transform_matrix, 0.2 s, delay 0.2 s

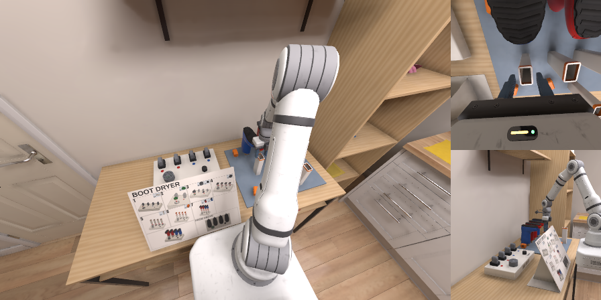R 462 -214 175, 0 0 -100, 0 -100 0, 44. Base. Head -17 47. Camera -1 127 792, 65 -20 -73, -29 -96 0
matrix: 1.000 0.001 -0.002 0.462 0.001 -1.000 0.001 -0.214 -0.002 -0.001 -1.000 0.175; gripper: 0.044
base: 0.000 0.000 0.000
head: -0.297 0.821

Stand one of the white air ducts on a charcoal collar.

matrix: 1.000 0.001 -0.001 0.462 0.001 -1.000 0.001 -0.215 -0.001 -0.001 -1.000 0.140
